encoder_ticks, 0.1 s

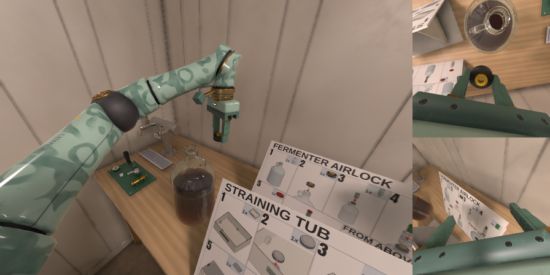R joints 92 72 -47 105 -107 85 -26, 572 -335 365, 64 44 -63, 57 -82 0, 110. L joints 120 27 -83 71 -133 140 135, 586 176 317, -1 0 -100, 62 79 -1, 42. Torso joints 223. Base. Head 26 28. Camera 199 38 525, 79 39 -47, 44 -90 0
3099,2870,1516,3239,825,3012,1753,110,3417,2350,1100,2853,536,3636,3584,42,223,0,0,2048,2344,2366

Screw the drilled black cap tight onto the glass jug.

3098,2871,1517,3239,828,3010,1751,110,3418,2350,1099,2853,536,3637,3585,31,223,0,0,2048,2343,2367
